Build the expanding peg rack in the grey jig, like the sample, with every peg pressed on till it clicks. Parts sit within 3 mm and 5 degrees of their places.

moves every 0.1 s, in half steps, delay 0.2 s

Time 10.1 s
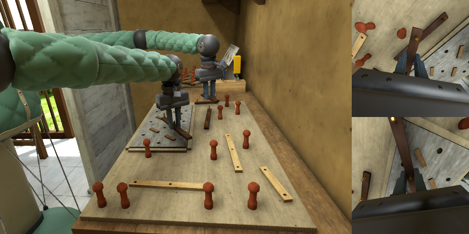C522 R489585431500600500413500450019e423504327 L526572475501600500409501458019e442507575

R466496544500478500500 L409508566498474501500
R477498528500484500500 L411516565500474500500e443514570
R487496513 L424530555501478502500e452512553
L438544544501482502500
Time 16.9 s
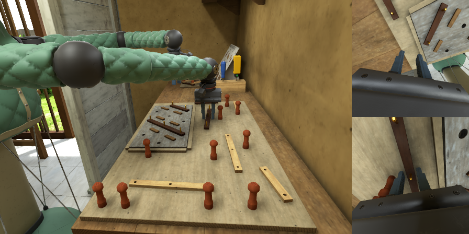C522 R529593466500600500402500520030e436515381 L495565521500600500432500427030e407506612

R496496498
hold
hold
hold
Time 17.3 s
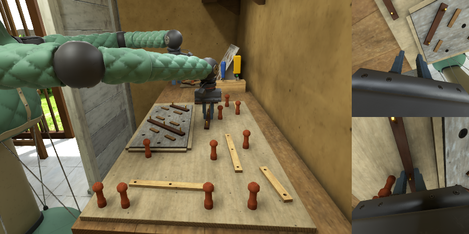C522 R529593467500600500402500520019e436515381 L495565521500600500432500427030e407506612

hold
R494476499500504500500 L509500498500494500500
R490458500500510500500 L522502498500488500500
R483454501500520500500 L539506498500480500500
R476464501500530500500 L549510497500474500500
R472476504500538500500 L559514497500468500500
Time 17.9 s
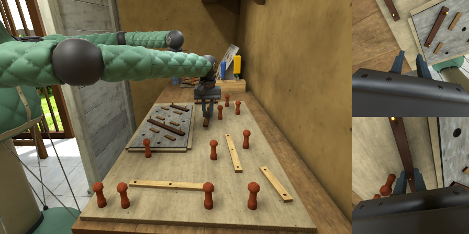C522 R528588467500600500403500524019e436512379 L499565521500600500436500423030e410507610

R471484505500540500500 L564514498500464500500
R470492503500540500500 L566514497502464499500
R471494502500538500500 L563514496502466499500
R470496503500538500500 L563514496500466497500e547498456
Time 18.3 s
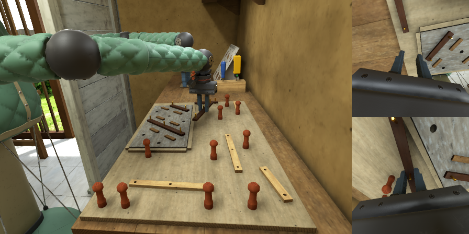C522 R522585468500600500413500549019e436508375 L512569521499600500456499410030e418508604

R469496506500538500500 L563514499499466498500
R471496505500538500500 L557510498499468498500
R470494503501540502500 L552512498500470500500
R470496503501540502500 L539508498502478499500
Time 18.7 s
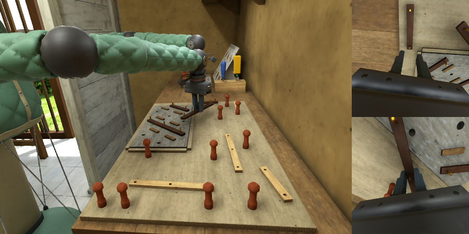C522 R517585469500600500430501571019e435507372 L525573521499600500479499402030e425508597

R470496503500540500500 L526504497502486499500
R469496506500538500500
R471494505500538500500
R471496505500540500500e500498510
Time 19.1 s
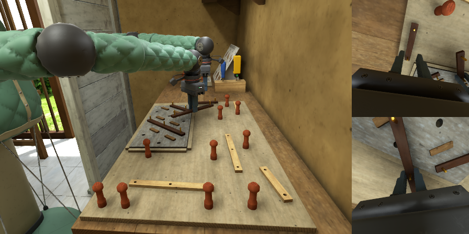C522 R511585470500600500453500589019e435505369 L533575521499600500493500400030e429509593

R470496503500540500500e501500507
R470496503500538500500e501504507 L499496498
R470498503500540500500 L499496498500498500500
R472498504500540500500
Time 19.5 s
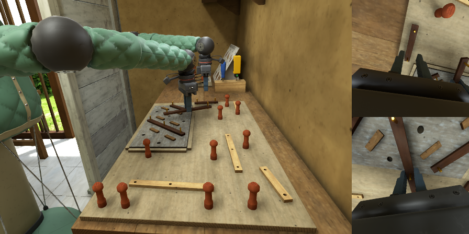C522 R505584471500600500480500598019e435502368 L533575521500600500493500400030e429508593

R472494504500538500500
R470496503500538500500
R470496503500540500500
R471496505500540500500
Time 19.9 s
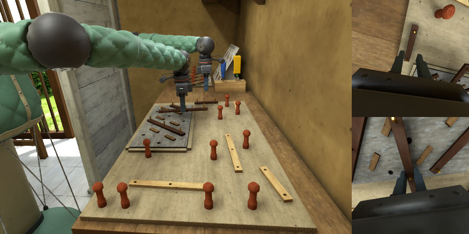C522 R500585472500600500508500600019e434501366 L533575521500600500494500400030e429508593

R471498505500538500500
R471498505500538500500
R470496503500538500500
R470496503500540500500
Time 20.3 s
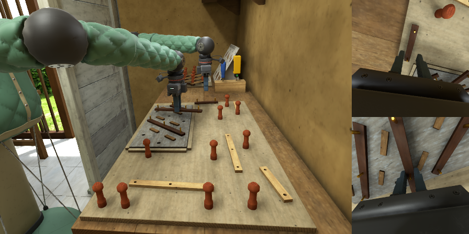C522 R494585473500600500536500593019e434499365 L533575521500600500494500400030e429508593

R472496504500538500500
R472496504500538500500
R474496503500534500500
R478496502500526500500
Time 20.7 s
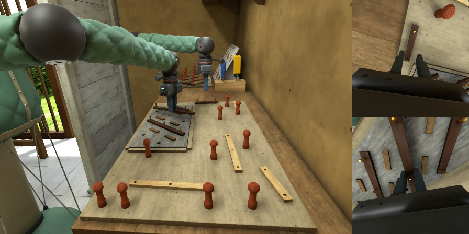C522 R489585475500600500561500579019e434497364 L533575521500600500494500400030e429508593

R486496501501518502500
hold
R496496498500504500500
R497496500
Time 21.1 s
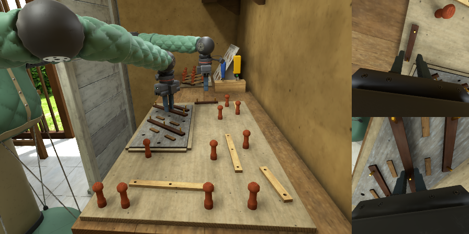C522 R485584475500600500574500567019e434496363 L533575521500600500494500400030e429508593

hold
hold
hold
R498508497 L498512497
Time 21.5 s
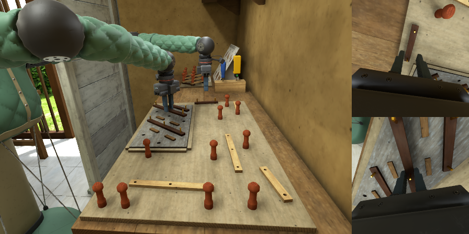C522 R485584475500600500574500567019e434496364 L533575521500600500494500400030e429508593

R498518497502498499500 L498530497
R499522498 L497548500500502500500e515518486
R500516497 L499556498
R499512498 L497556500
R499506498 L496548498
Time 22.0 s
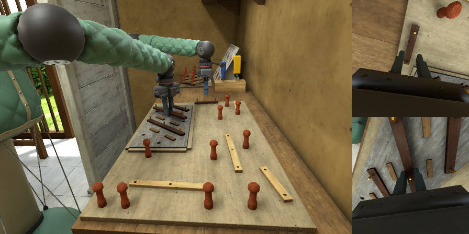C522 R485588475500600500574500568019e434499364 L533583520499600500493500400030e429511592

R496504498 L496532498
L498516497
L497506500
R499498498
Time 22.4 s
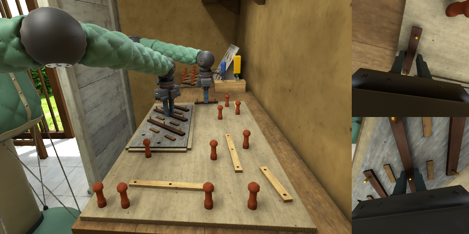C522 R485590475500600500574500567019e434499364 L533592520500600500493500400030e430514591

L497496500
L499496498502500499470
hold
hold
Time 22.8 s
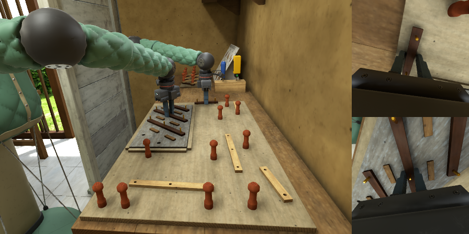C522 R485591475500600500574500567019e434500364 L533593520500600500493500400030e430515591

hold
hold
hold
R497496500500500500511
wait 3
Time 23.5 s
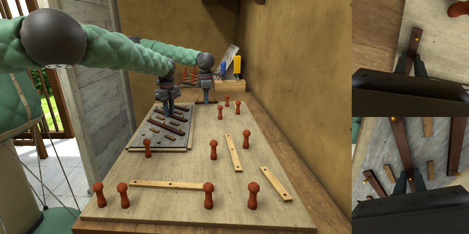C522 R485591475500600500574500567020e434500364 L533593520500600500493500400019e430515591

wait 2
R498486497 L495484497
R501470494 L493466495
R508450481500502500500 L484446480500504500500
R518434461500506500500 L471434457500510500500e510482490
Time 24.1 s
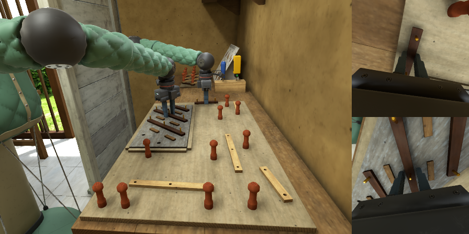C522 R485589475500600500574500567030e434498363 L533592520500600500493500400019e430514592

R533436438500510500500 L456438431500516500500e513482485
R544450420500514500500 L445454414500518500500e517488479
R552470408500514500500 L439474406500520500500e520498477
R553486405500514500500 L437488407498520501500e525502470
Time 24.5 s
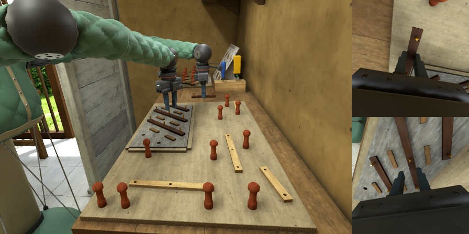C522 R491578466500600500577500564030e432492355 L526580510501600500485500401019e430509591

R553494405500516500500 L436494405498522501500
R553494405499516498500 L436496405498522501500
R551496407499514498500 L435496404500522500500
R554496404500514500500 L434496402500522500500
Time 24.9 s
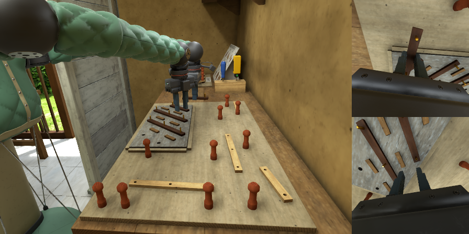C522 R502575446500600500584500555030e429492344 L514578490500600500470500405019e434509587

R552496404500516500500 L435496401500520500500e536498449
R553496402500516500500e496518482 L435496401500520500500
R553496402499516498500e499516488 L435494401500522500500
R556496403499516498500e499518493 L435496401498522501500
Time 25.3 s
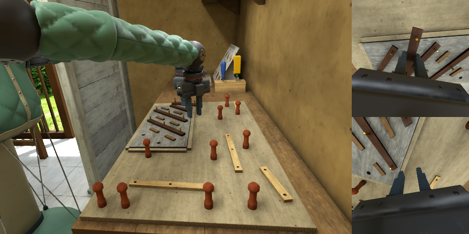C522 R514575426500600500589500545030e426494336 L501579470501600500456500410019e440508579

R553498405499514498500 L436498405498522501500
R554496404500514500500 L436496405500522500500
R554496404500516500500 L435498401500522500500
R553496402500516500500 L435500401500522500500e540510421
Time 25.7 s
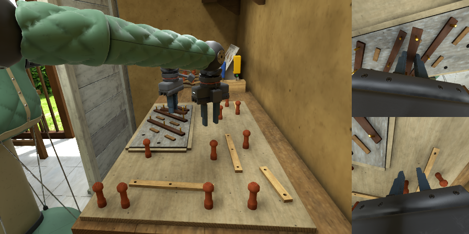C522 R526575406500600500594500535030e425495332 L488578450500600500442500419019e447508567

R553498402499516498500 L436506405500520500500e538512419
R551498407499514498500 L442510413500518500500e534516423
R553494405499514498500 L452518429498516501500e527518431
R553498402499516498500 L469526453500510500500
